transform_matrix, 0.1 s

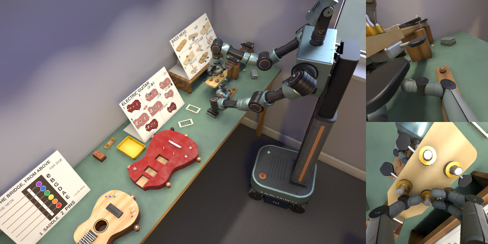R 614 -122 142, 0 0 -100, 89 46 0, 16, tips 0 -18 129, 12 15 130, -12 16 131. L 527 -116 54, -5 -98 -21, -92 13 -36, 55, tips 0 -28 107, 12 -99 132, -12 -100 131. Base. Camera 140 1462 1497, 29 -60 -74, -93 -37 -6
right matrix: -0.458 0.889 0.002 0.614 0.889 0.458 -0.002 -0.122 -0.003 0.001 -1.000 0.142; gripper: 0.016; thumb: 0.000 -0.018 0.129; index: 0.012 0.015 0.130; middle: -0.012 0.016 0.131
left matrix: -0.383 -0.922 -0.055 0.527 -0.173 0.130 -0.976 -0.116 0.907 -0.364 -0.209 0.054; gripper: 0.055; thumb: 0.000 -0.028 0.107; index: 0.012 -0.099 0.132; middle: -0.012 -0.100 0.131
base: 0.000 0.000 0.000

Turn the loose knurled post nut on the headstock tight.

right matrix: -0.763 0.646 0.002 0.615 0.646 0.763 -0.001 -0.122 -0.002 0.000 -1.000 0.142; gripper: 0.019; thumb: 0.000 -0.020 0.129; index: 0.012 0.017 0.130; middle: -0.012 0.018 0.131
left matrix: -0.401 -0.915 -0.050 0.528 -0.171 0.128 -0.977 -0.116 0.900 -0.383 -0.208 0.055; gripper: 0.056; index: 0.012 -0.105 0.126
